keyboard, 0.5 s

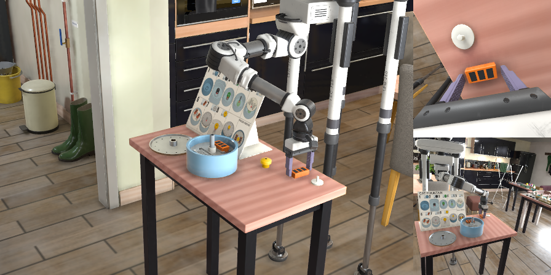R 335 943 1816, 0 100 -1, -85 0 -52, 81. Base. Camera 1763, 0 41 91, 100 -1 0

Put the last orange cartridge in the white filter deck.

> x23
